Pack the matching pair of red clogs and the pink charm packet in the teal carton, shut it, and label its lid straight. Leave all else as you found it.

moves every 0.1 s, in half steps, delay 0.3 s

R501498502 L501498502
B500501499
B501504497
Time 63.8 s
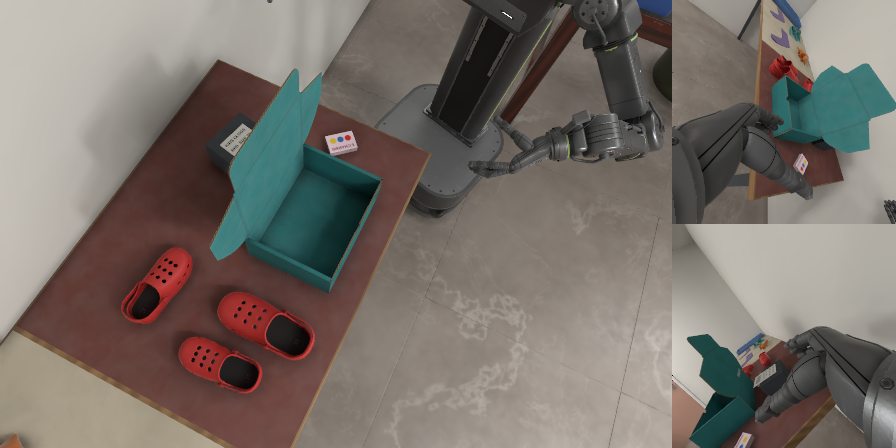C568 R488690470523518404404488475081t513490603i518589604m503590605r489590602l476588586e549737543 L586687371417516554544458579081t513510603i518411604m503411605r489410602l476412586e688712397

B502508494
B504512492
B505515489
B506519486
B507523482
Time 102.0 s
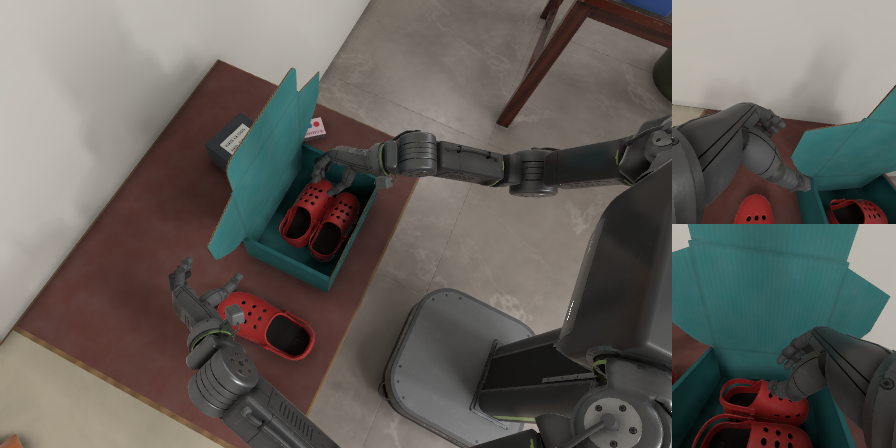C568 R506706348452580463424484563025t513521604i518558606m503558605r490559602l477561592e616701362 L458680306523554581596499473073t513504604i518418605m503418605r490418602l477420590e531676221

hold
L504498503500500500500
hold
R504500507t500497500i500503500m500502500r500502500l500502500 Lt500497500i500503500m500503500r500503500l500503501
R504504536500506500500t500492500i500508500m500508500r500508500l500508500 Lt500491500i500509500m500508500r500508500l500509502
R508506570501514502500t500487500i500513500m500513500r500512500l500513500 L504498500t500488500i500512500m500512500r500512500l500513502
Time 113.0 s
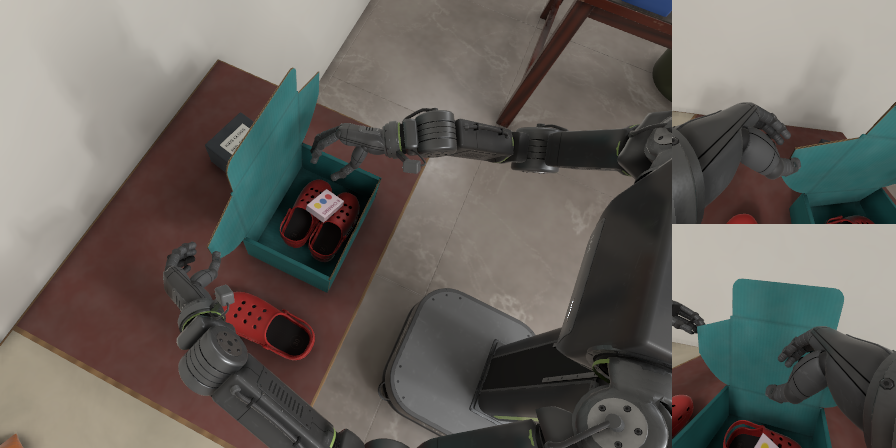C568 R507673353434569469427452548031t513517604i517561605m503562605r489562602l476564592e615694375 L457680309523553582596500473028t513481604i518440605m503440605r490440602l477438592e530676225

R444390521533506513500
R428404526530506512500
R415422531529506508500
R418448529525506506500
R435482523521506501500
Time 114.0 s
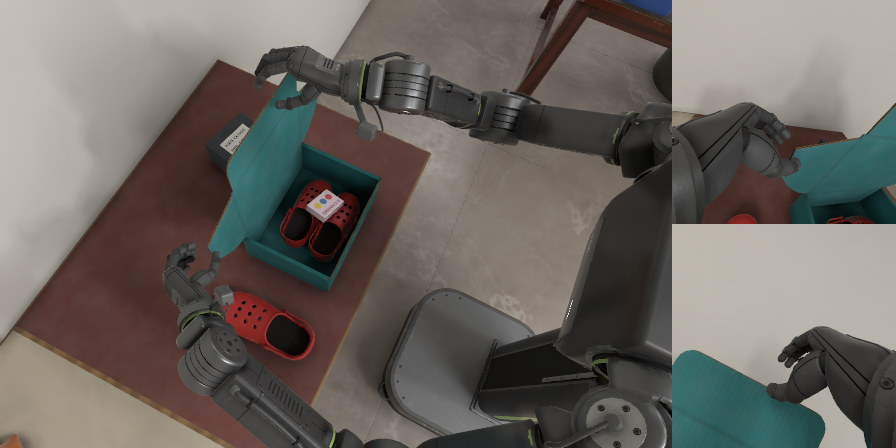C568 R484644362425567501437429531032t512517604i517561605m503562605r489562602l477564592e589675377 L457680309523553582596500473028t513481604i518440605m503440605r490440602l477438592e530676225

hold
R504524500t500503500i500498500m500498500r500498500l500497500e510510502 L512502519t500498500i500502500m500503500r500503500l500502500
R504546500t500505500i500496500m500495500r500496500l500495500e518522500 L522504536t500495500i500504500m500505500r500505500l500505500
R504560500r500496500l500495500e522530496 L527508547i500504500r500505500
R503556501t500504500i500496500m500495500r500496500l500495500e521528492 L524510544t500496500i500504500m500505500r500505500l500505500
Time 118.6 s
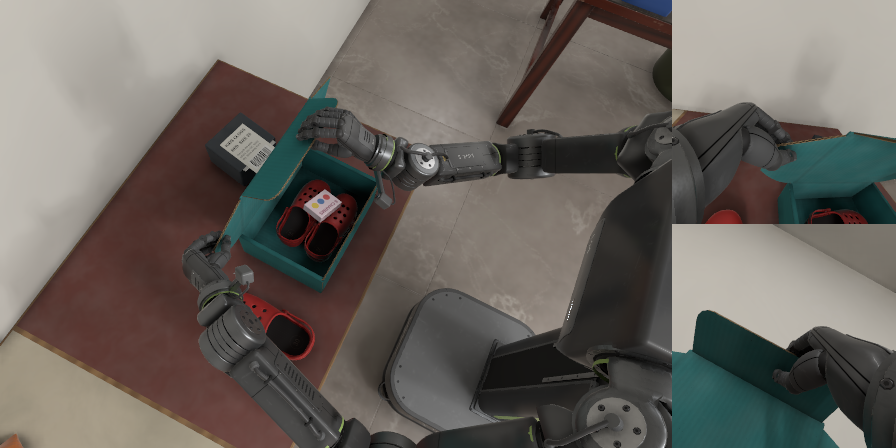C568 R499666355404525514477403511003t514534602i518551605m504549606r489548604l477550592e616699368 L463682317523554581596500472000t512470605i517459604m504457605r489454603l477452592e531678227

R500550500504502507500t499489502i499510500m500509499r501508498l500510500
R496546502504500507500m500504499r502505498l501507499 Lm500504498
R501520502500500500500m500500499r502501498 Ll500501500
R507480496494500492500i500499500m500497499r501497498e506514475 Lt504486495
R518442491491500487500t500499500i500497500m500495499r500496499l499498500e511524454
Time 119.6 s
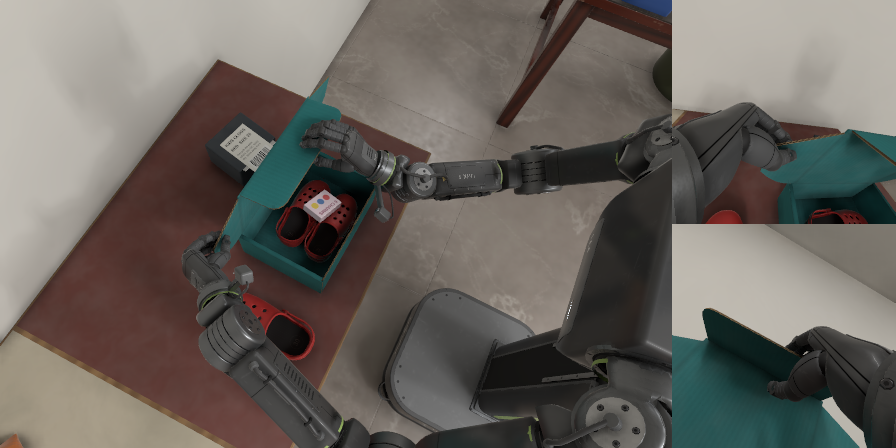C568 R502668353404524516478403512031t513519605i517563605m504563605r490564601l477564591e619702364 L463682316523554581596500472000t513470604i517458604m503457605r489455602l476453592e531678227

R535462534463498483500m500500501e501474553 Lt503486495i500505498m500505498
R535470554458498478500m500501500
R534478573459496476500
R530486588461494475500m500501500
R524494598460492473500
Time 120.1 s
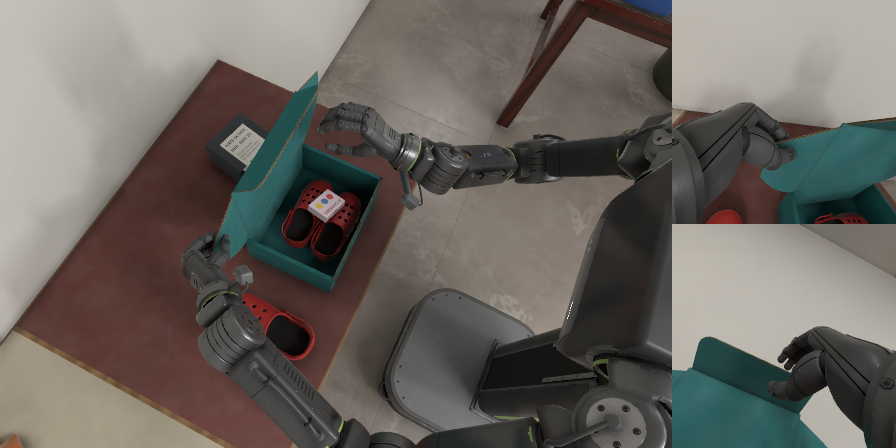C568 R510657356408537508467411532027t513519605i517560605m503558605r489560602l477562592e619697373 L463682316523554581596500472000t513469604i518457604m503457605r489457602l477455592e531678227

R519504602460492473500
R513512603458490474500e537432580
R507518599459490476500e535430572
R499526598459490476500
R494534597459490476500
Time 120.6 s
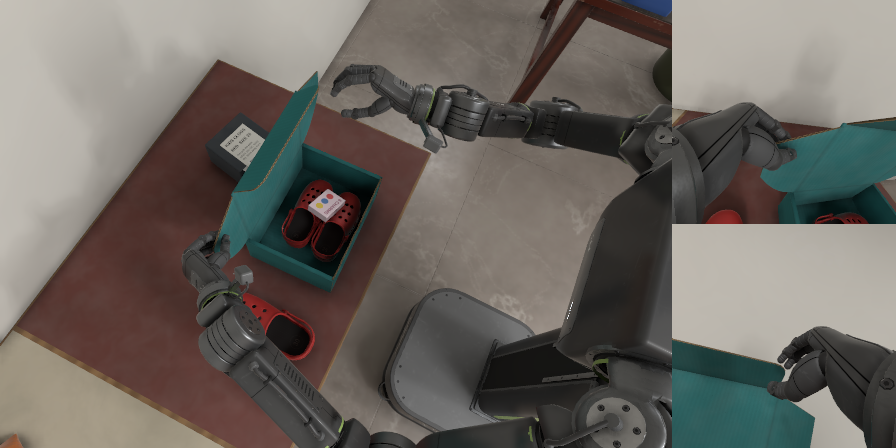C568 R514657373416553492450429551028t513519605i517560605m503559605r489560602l477562592e626686390 L463682317523554581596500472000t513469604i518458604m503457605r489457602l477455592e531678227

R488542593459490476500
R485548592457490476500
R482550587458490478500
R481554583458490478500
R479554571458490478500 Lt502486495i499505498r501503499l500501499
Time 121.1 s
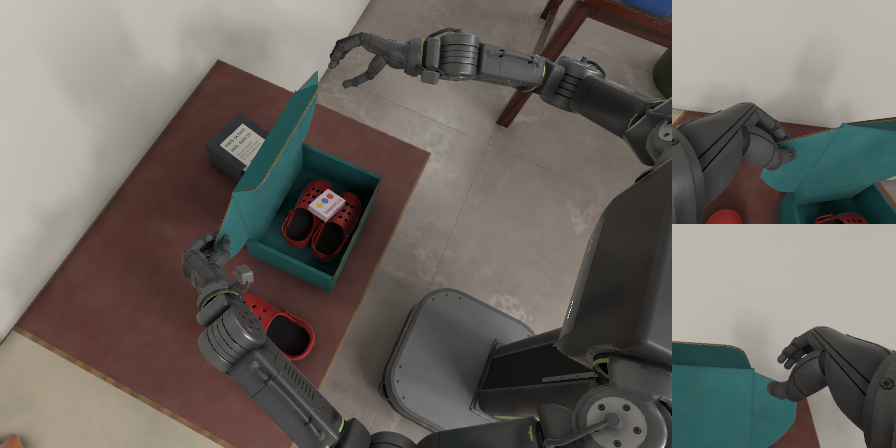C568 R513664393428562468435457563028t513519605i517560605m503559605r489560602l477562592e630672401 L463682317523554581596500472000t513469604i518458604m503457605r489457602l477456592e531678227

R476550556457488481500
R477542531461486484500
R479530508467486487500
R486518494479488493500
hold
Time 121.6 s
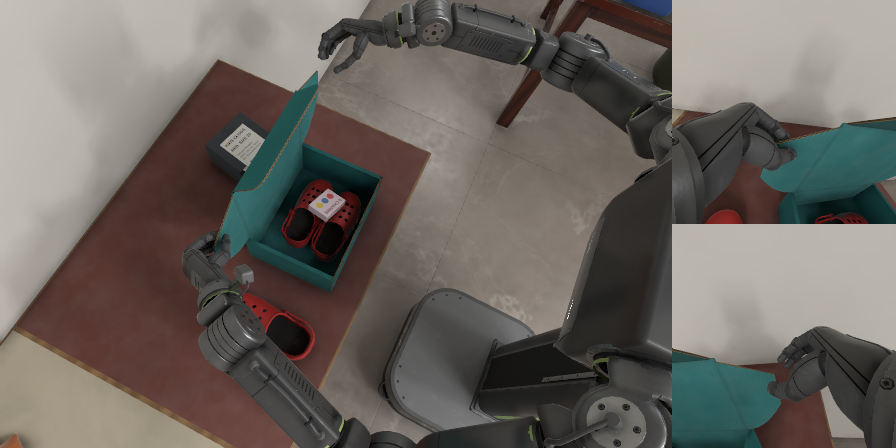C568 R508677409443557441425491565028t513519605i517560605m503559605r489560602l477562592e623666403 L463682317523554581596500472000t513469604i518458604m503457605r490457602l477456591e531678227

hold
R501500497
hold
hold
hold
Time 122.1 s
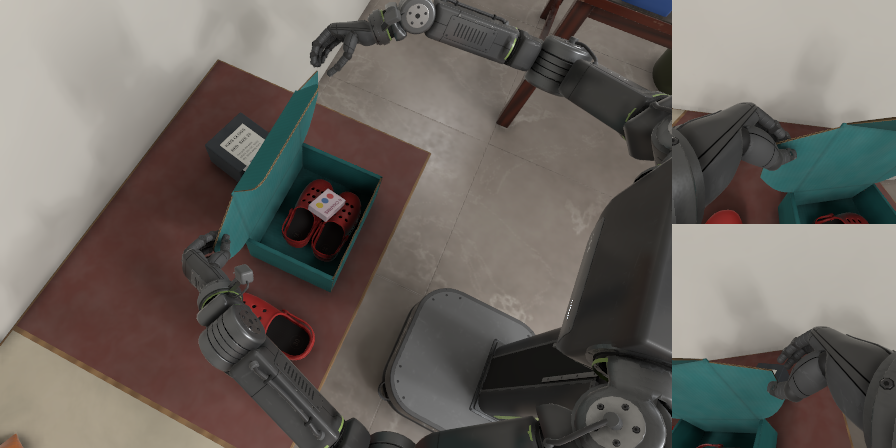C568 R506679408448553433421500561028t513519605i517560605m503559605r489560602l477562592e619667402 L463682317523554581596500472000t513469604i518458604m503457605r490457602l477456591e531678227

hold
R503498496
hold
R503498496
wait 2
R488502490498494501500t500504500i500498500m500496500r500497500l500497500
R477506480498488501500t500505500i500496500m500495500r500496500l500495500 Lt501486495m501505497r500502499l500499500
R471512463498488501500t500505500m500495500r500496500
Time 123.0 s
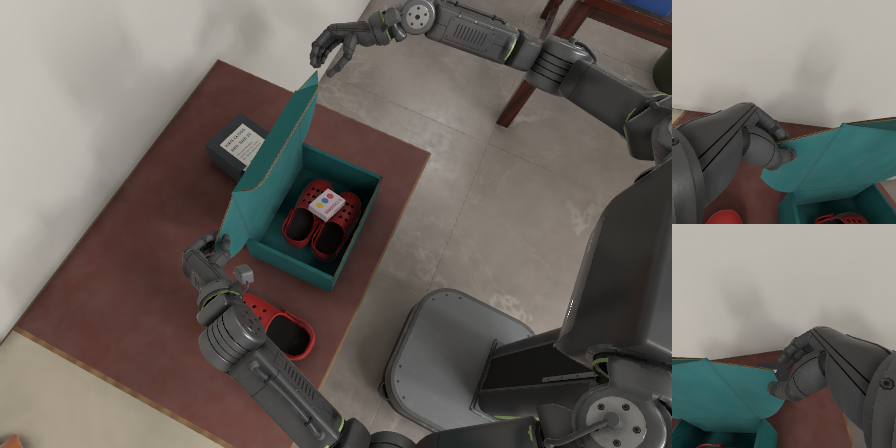C568 R506679407448553433421500561028t513519605i517560605m503559605r489560602l477562592e619667402 L463682317523554581596500472000t513469604i518458604m503457605r490457602l477456591e531678227

R474514452t500505500i500496500m500495500r500496500l500495500
R484512459t500504500i500496500m500495500r500496500l500495500
Rt500505500i500496500m500495500r500496500l500495500 L504498498
Rt500505500i500496500m500494500r500496500l500495500
Rt500505500i500496500m500494500r500496500l500495500
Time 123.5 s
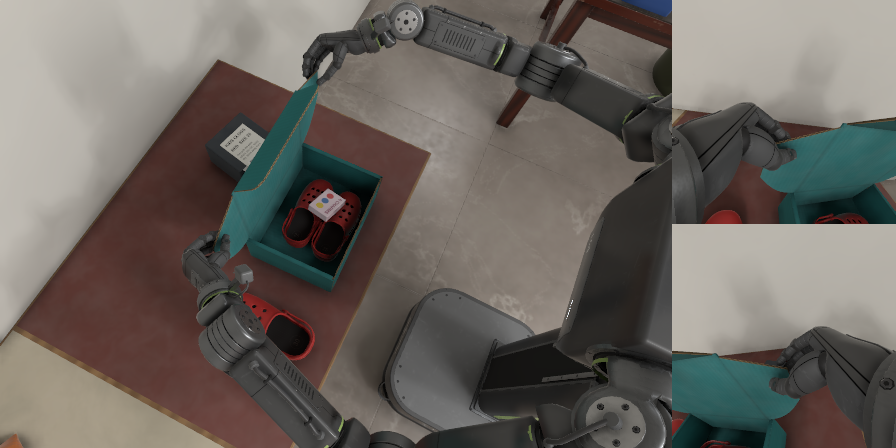C568 R501682401452552430418500557015t513526605i517554605m503552605r489554602l477555592e614668399 L463682317523554581596500472000t513469604i518458604m503457604r490457602l477455591e531678227

Rt500505500i500496500m500494500r500496500l500495500
Rt500505500i500495500m500495500r500496500l500495500
Rt500501499i500495500m500499499r500495500l500494500
Rt500500499i500495500r500495500
Ri500495500r500495500l500499500
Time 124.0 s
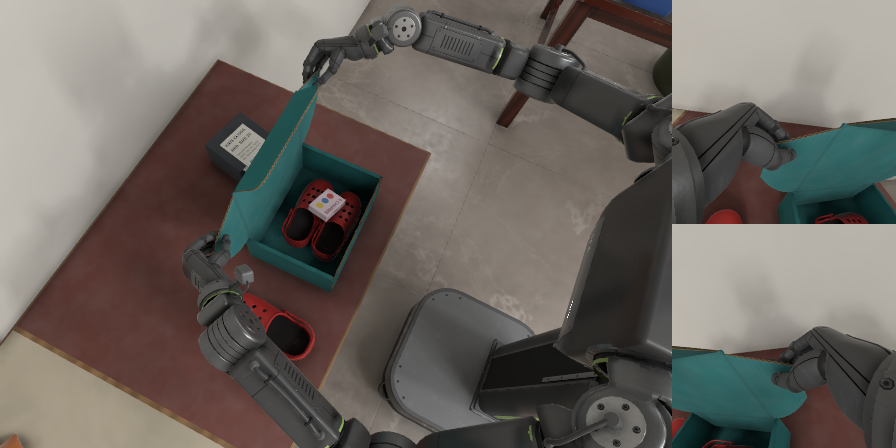C568 R500682400452552430418500557003t513531605i517548605m503545606r489548602l477548592e614669399 L463682317523554581596500472000t513469604i518458604m503457604r490457602l477455591e531678227

R504498498500502500500t500508498i500499499m500497499r500495500l500499499 L504498498502498499500
R513498494498510501500t501515496i500497498m501495499r501498499l500498499 L513500496504488500500
R522500487495520503500t502519494i500495497m501494499r501497499l500499500 L527500491508476498500
R534500479494532505500m501495498r501495498 L541500489513464498500
R539500470490538507500r501495498l501499500 L549500491514458497500
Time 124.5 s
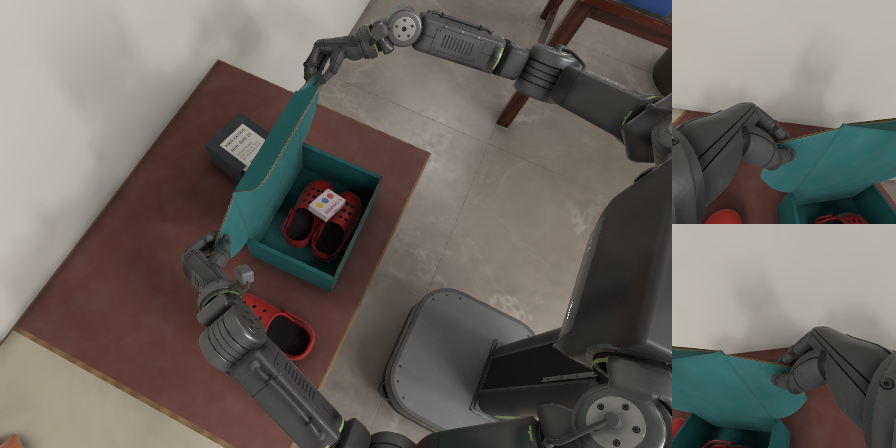C568 R501682400451552430418500558000t513531605i517543605m503544605r489544603l476544592e614669399 L463682317522553582597500474000t513469604i518458604m503457604r490457602l477455591e532679226

R537500462489540510500m500494497 L552500497517454498500
R533500455488542512500l502498499 L553500503518452500500
R529500450489544514500 L556500510518452500500
R525500447491546513500r500498499l500499500 L556500515516452501500t503488496i499507497r500501499
R523502446492544515500 L554502518516456501500
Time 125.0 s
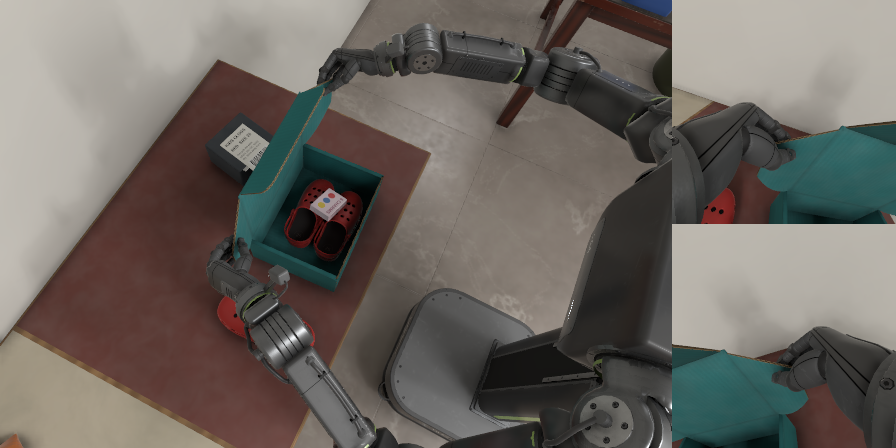C568 R507682395432546443436500577000t513533605i518544605m504544605r490543602l477544592e627674399 L471682315497545589600500503000t512468604i518457605m503457604r490457602l477455591e543690224

R520504446494544514500e497592403 L553504521515460504500e589556577
R518508433493542517500t501515494i499493497 L560508526516462505500e585544568
R520512419493542517500 L570512534514462506500e583534560
R522520413494536514500 L578520535513464505500t500487495r500499501e575526548
R525530414495530509500i500492497r500500501 L579530534508468503500e563518533
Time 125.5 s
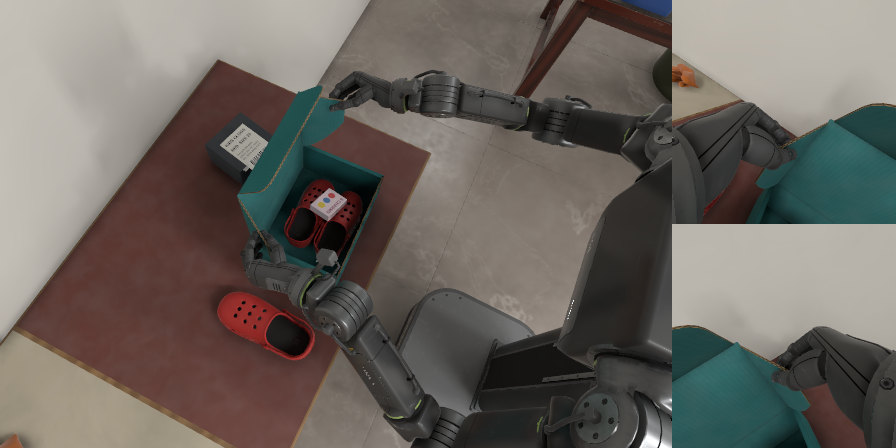C568 R512682385413536466463500593000t514533605i518546605m503544606r490542601l476543592e629693382 L482682318468535588594500534000t514469604i517456605m503457604r490458601l477455591e562704238

R534544428497518499500 L578544522501470497500t498488496e549514514
R541556442498510492500t500515495m501487494r500499500 L573556508495470494500t500486495i500511496m502509497r500501500e536508500
R543568456500504487500 L564568495491470491500e530508494
R541574471501500484500t499514495m501484492r501496498 L554574487490472489500e534508497
R538568490500494482500 L535566476488482488500e528506489
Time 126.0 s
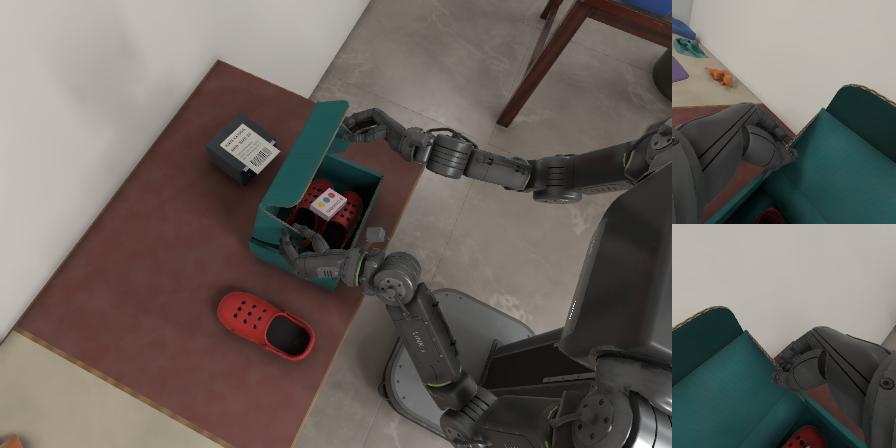C568 R519688371406531486485499599008t515532605i519553607m503552609r489544603l476543592e632706358 L496688321444531577581500558006t514469604i517450607m502451607r490457602l477455591e575708244

R532552506500488482500 L516550470487494487500t501488496i500513495m500510495r500501500
R523532511500488487500i498486495 L506530475
R512516505500490491500i498485495
Lt502488495m500506497r500501499
L501502497
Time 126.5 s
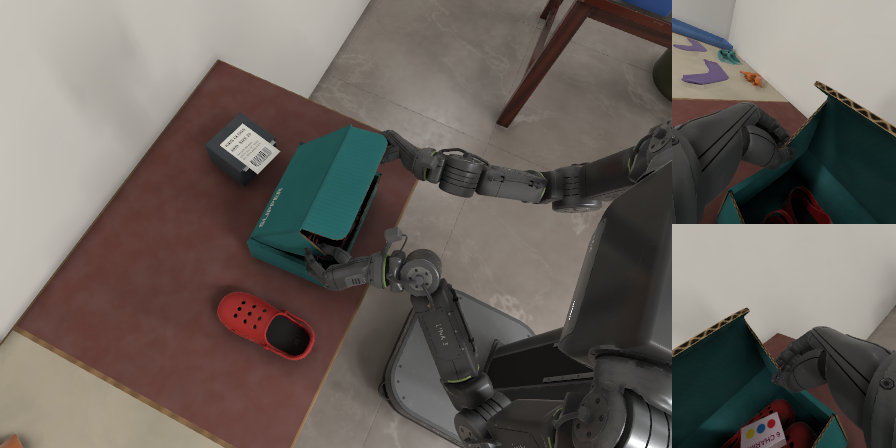C568 R527701370410541485483500599004t512532605i518549606m504548607r490540601l476543592e642706358 L503701316438541566573500568000t514467604i518454605m504455606r489458602l477455591e581709241

Rt503515495i499489496m500488494
hold
Rt502508498i500494498m500494497
R502500495t499500500i501500500m499500500
Rt499499500i500501500m500501500r500501500l500501500 Lt503487495i499509497m500505498
Rt499499500i500501500m500502500r500502500l500502500
R503500496t500498500i499501500m500503500r500503500l500503500
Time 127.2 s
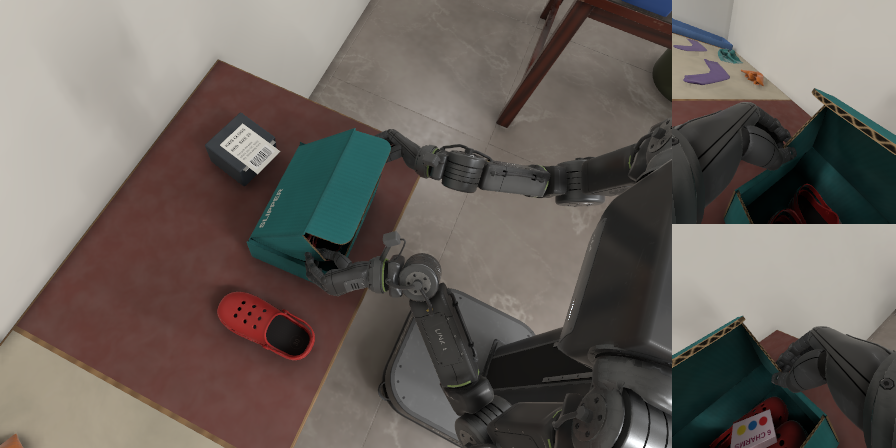C568 R528701370411542484482500598005t512531605i518549606m505547606r490540601l476543592e643706360 L503701316438542566573500568000t514467603i518454605m503455605r489458601l477455591e581709240

Rt500497500i500502500m500503500r500504500l500504500
R515496495t500492499i499507498m500508499r500512501l500510500
R539492492t501488499i499513498m500512499r500516501l500518500
R558488496t501488499i499514497m499512499r500518501l500517500
R565484506502498499500i500508500
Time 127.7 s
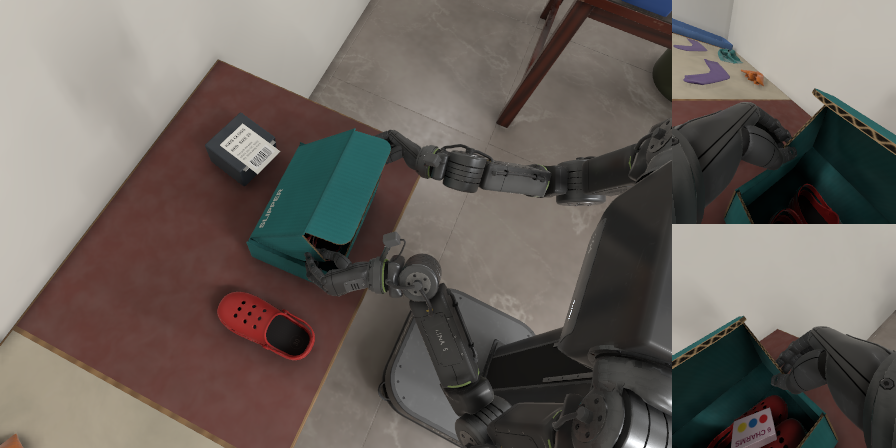C568 R528701370411542483481500598011t512528605i518553607m504551607r490544601l476546592e644706360 L503701316438542566573500568000t515467604i519454606m503456606r489458601l477455591e581709240

R557482516508492498500t500496500i501501500l501506500e561472542
R544478525516482497500
R530466530522474494500
R518448531526468494500
R503428530530466494500
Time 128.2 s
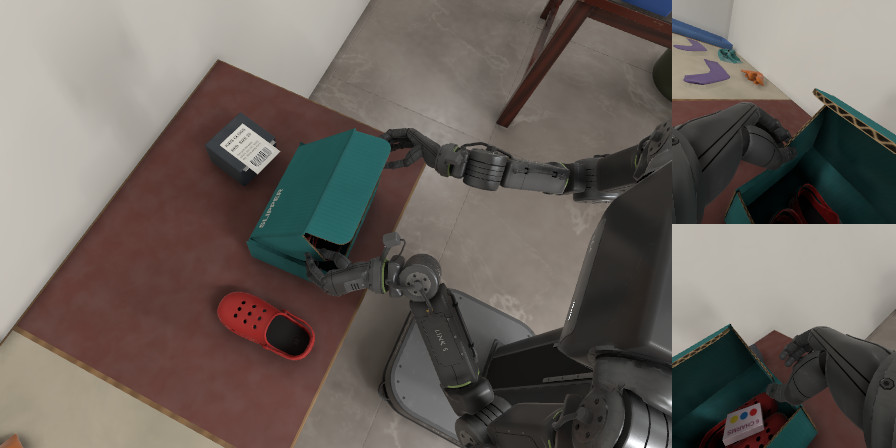C568 R539698371412544481479498598036t512515604i518565605m504564605r490563602l477565592e655702365 L503701316438542566573500568000t515467604i519454606m503456606r489458601l477455591e581709240

R491412527531464496500e491414618
R479404517534464497500e474410611 Lt504487495
R469402504532464498500
R463410487534464497500
R458420469532466498500
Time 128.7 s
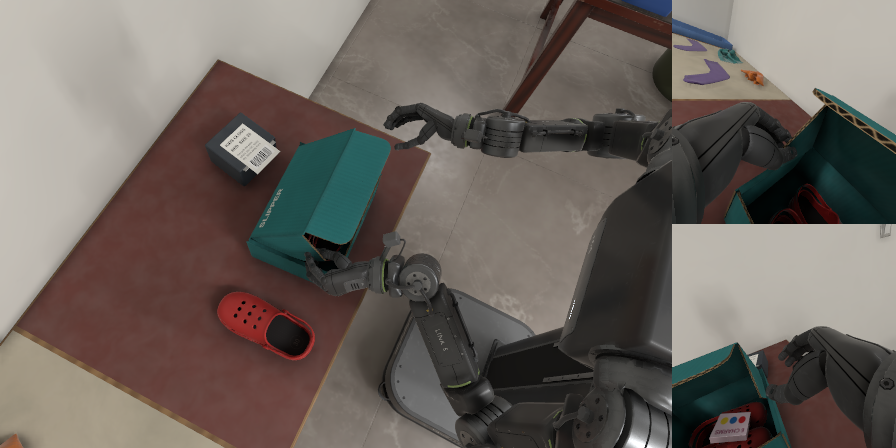C568 R540684377420553470454479586036t512515604i518564605m504564605r490563602l477566592e657686388 L503701316438542566573500568000t515467604i519454606m503456606r489458601l477455591e581709240

R456432451533466499500
R449444434533464499500
R446456417535464498500
R443466408534464497500
R442474401532464498500e394490497
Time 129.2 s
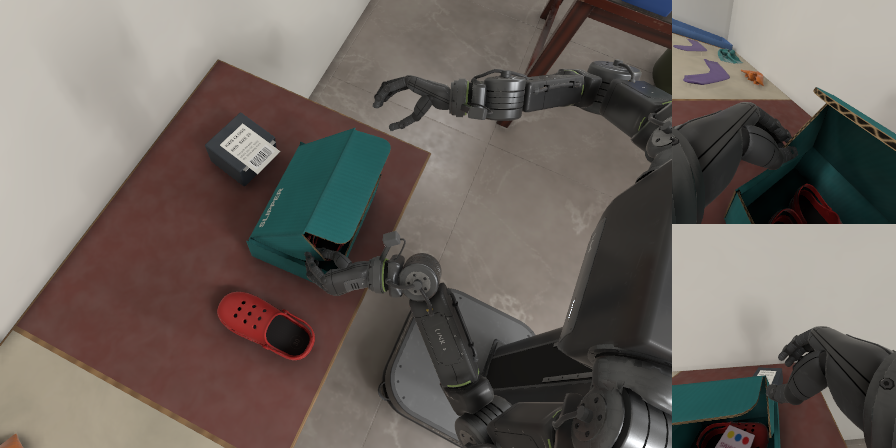C568 R533669372429561466436463567036t512515604i518564605m504564605r490564602l477566592e643675400 L503701316438542566573500568000t516467604i519454606m503456605r489458601l477455591e581709240

R444484400532464498500e398486492
R448494408531462496500
R453506418530462494500
R463516438528464493500
R475524459523468493500
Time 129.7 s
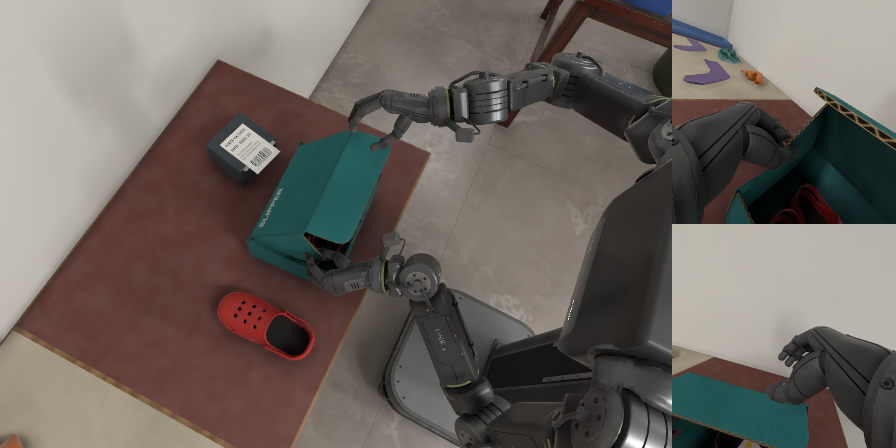C568 R521663353439571465421451538036t512515604i518564605m504564605r490564602l477566592e622673399 L503701316438542566573500568000t516467604i519454606m503456605r489458601l477455591e581709240

R486536476515474495500
R492552488
R496560496
R496562497502498499500
R495556498501500497500
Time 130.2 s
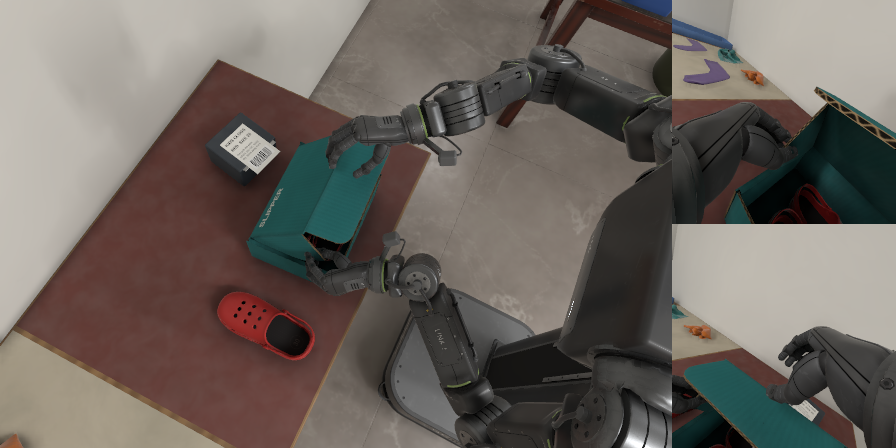C568 R515668343451580465413451509036t512515604i518564605m504564605r490564602l477566592e615669399 L503701316438542566573500568000t516467604i519454606m503456605r489458601l477455591e581709240

R487550502501500493500
R479544503498500483500
R473538504497500472500t500498501
R471532505497500462500
R471528505497500457500t499498501
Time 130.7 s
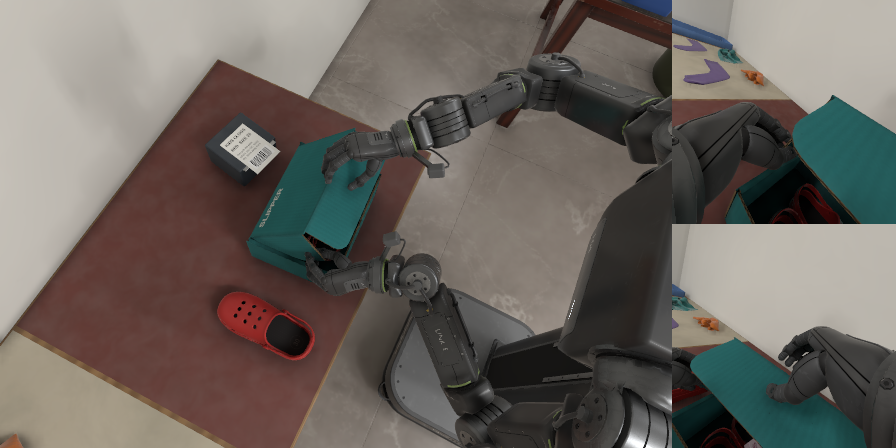C568 R514680343454581465412453507035t513517604i518564605m504564605r490564602l477566592e615673397 L503701316438542566573500568000t516467604i519454606m503456605r489458601l477455591e581709240

R476522505497500457500t497499500
R482518504497500462500t496501500i499499501
R489512501499500471500t496503500i499500501r499499500l500499500
R496510500t497510498i500497500m500498499r499496500l500495500
R499506498501500493500t498512498
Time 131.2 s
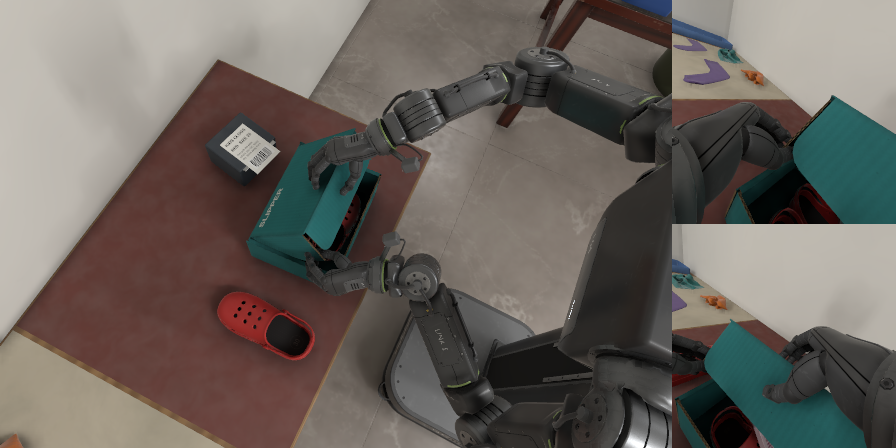C568 R509686345480590462402481508041t516511605i518565605m504565605r490564602l477566592e605666396 L503701316438542566573500568000t516467604i519454606m503456605r489458601l477455591e581709240

R500506500r500499500
Rt497510499m500496500r500498499
hold
hold
Lt502490496i499507497m501504498
